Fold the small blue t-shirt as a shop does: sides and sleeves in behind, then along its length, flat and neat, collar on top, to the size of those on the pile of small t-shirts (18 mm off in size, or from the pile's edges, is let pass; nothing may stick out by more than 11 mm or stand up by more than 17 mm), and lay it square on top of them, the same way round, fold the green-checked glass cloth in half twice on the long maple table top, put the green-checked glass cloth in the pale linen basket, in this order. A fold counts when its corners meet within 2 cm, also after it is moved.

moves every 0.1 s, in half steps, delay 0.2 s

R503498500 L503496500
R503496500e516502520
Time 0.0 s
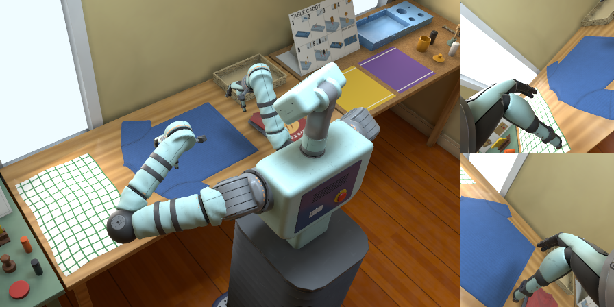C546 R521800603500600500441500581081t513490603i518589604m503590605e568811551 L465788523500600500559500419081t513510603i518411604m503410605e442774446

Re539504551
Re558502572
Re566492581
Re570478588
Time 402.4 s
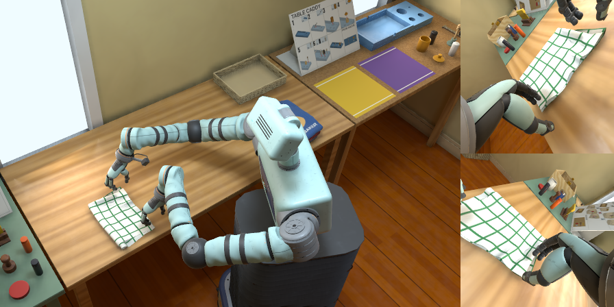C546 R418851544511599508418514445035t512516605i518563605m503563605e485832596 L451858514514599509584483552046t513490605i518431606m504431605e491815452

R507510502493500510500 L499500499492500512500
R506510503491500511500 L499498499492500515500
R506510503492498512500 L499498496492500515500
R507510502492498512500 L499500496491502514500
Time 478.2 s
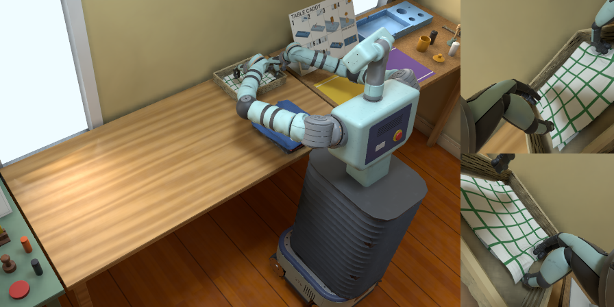C546 R571864731496600503426495567041t513512604i518566605m503566605e660827690 L534853702494599508558510419046t513490605i518432605m503431605e534809606

hold
R503498497500502500500t500497500i500503500m500503500
R503498497500504500500t500493500i500509500m500507500
R503498497500506500500i500510500
R502498496500506500500t500493500i500509500
R502498496500504500500
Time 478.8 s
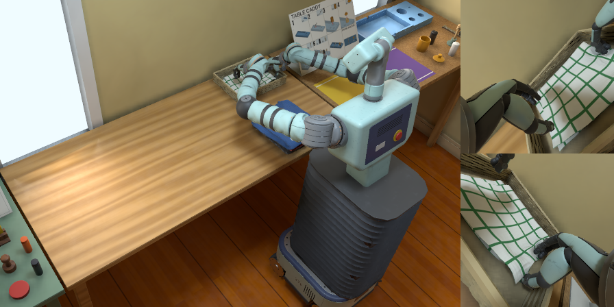C546 R571864731496600503427495568046t513510604i518569605m503569605e660828690 L534853702494599508558510419046t513490605i518432605m503431605e534809606

R503496497500504500500t500499500i499500500
R503496497i500497500
hold
hold
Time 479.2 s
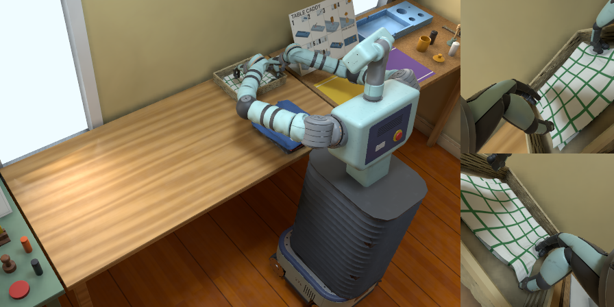C546 R571865730496600503430495571058t512504604i518577605m503573605e660828690 L534853702494599508558510419046t513490605i518432605m503431605e534809606

Ri500498500
Ri500498500
hold
Ri500498500
R501494499
R501490499
R503484497
R503480497i500501500e495486507
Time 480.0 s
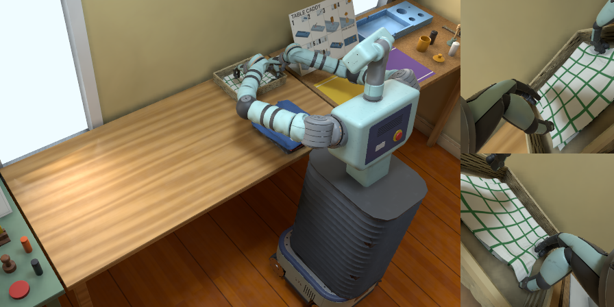C546 R571864730496600503430495571055t512505604i518572605m503573605e660828690 L534853702494599508558510419046t513490605i518432605m503431605e534809606

R501480499e495486507
R501480499
R500480500
R499480501 L501496499
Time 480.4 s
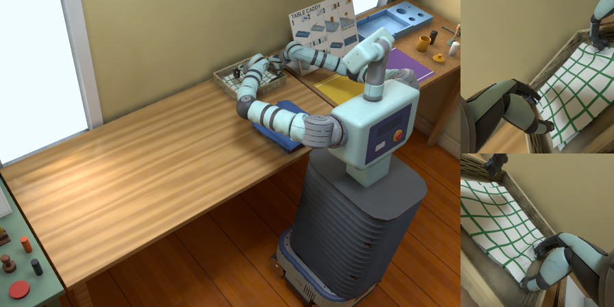C546 R571861730496600503430495571055t512505604i518573605m503573605e660826691 L534853702494599508558510419046t513490605i518432605m503431605e534809606

R499480501
R500480503
R500484503
R499490501
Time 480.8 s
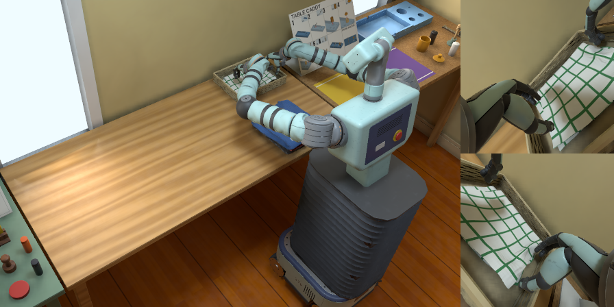C546 R571857731496600503430495571056t512505604i518573605m503573605e660825691 L534853702494599508558510419046t513490605i518432605m503431605e534809606

R500494500
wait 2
Rt500507500i500494500m500494500
Rm500490500
R504498496501498501500m500495500
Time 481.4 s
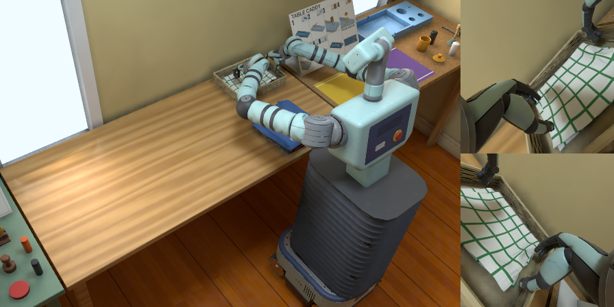C546 R570856732496600503430495571056t512505604i518573605m503573605e659823692 L534853702494599508558510419046t513490605i518432605m503431605e534809606

Rt500505500i500495500m500495500
R504498496501498501500t500504500i500495500m500497500
R504498496501496501500t500504500
R504498496501496501500t500501500i500499500m500499500
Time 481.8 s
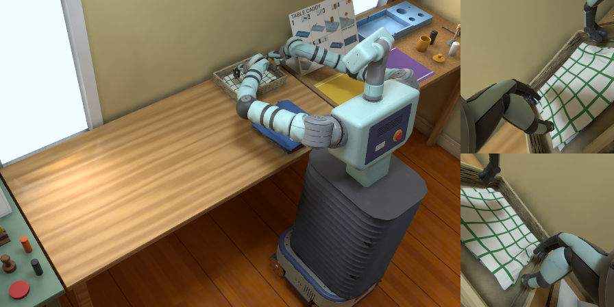C546 R571856732496600504429494570042t513512604i518567605m503565605e660824692 L534853702494599508558510419046t513490605i518432605m503431605e534809606

R504496496501498501500t500506500i500496500m500498500
R504496496501498501500t500500501i500499500m500499500
R503498497501498501500t500505500i500496500m500498500
R503500497t500499500i500501500m500501500
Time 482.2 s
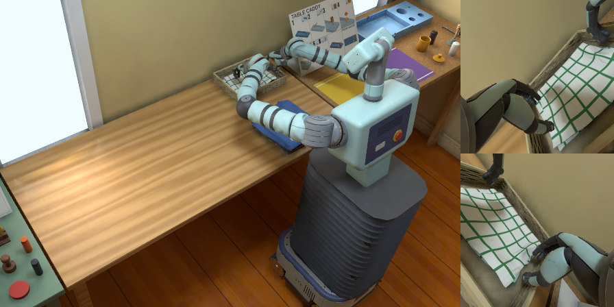C546 R571856731495600505428493569035t513515604i518563605m504563605e661825692 L534853702494599508558510419046t513490605i518432605m503431605e534809606

R503502497m500501500
R500504497
R500506497
R503506497
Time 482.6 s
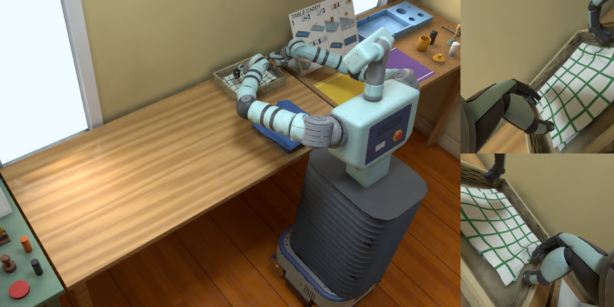C546 R572857731494600505427492568032t513517604i518561605m504562605e662825692 L534853702494599508558510419046t513490605i518432605m503431605e534809606

R503508497
R501508499
R501508499
R500508497
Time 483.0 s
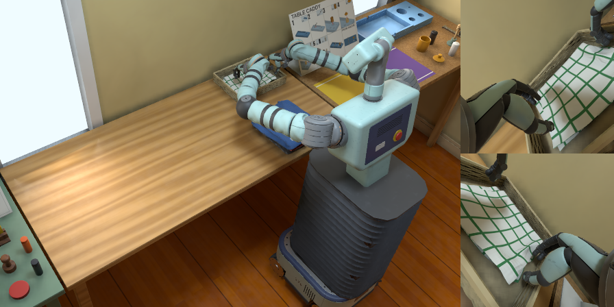C546 R572859731494600505427492568034t512516604i518562605m504562605e662826692 L534853702494599508558510419046t513490605i518432605m503431605e534809606

R500508497
R500506497
R500506497
R500504497
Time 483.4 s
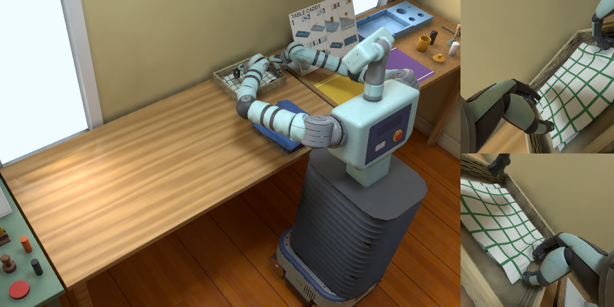C546 R571862731494600505427492568034t512516604i518562605m504562605e662827691 L534853702494599508558510419046t513490605i518432605m503431605e534809606

R502502496
hold
hold
R501496499
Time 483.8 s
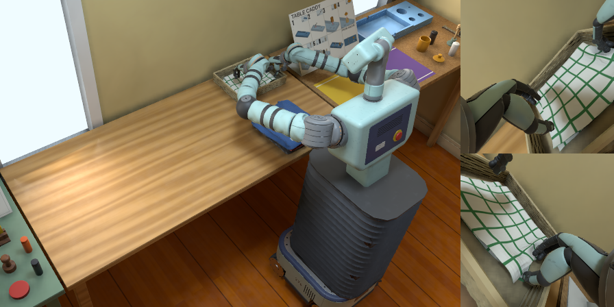C546 R571864731494600505427492568034t512516604i518562605m504562605e662828691 L534853702494599508558510419046t513490605i518432605m503431605e534809606

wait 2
R501498499
hold
R501500499
R500502497
hold
R503500497
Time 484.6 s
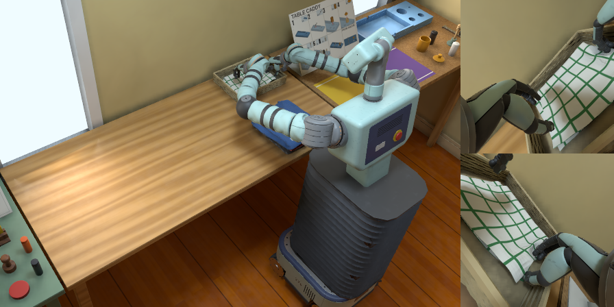C546 R571864731494600505427492568034t512516604i518562605m504562605e662828691 L534853702494599508558510419046t513490605i518432605m503431605e534809606

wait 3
R501500499
R501502499499500499500
R501502499497500497500
R501502499497500497500
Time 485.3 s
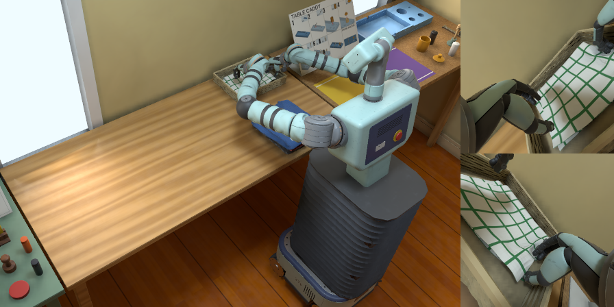C546 R571864731494600505427492568033t512517604i518562605m504562605e662828690 L534853702494599508558510419046t513490605i518432605m503431605e534809606

hold
hold
Ri500508501m500507501
hold
Ri500508500m500507500
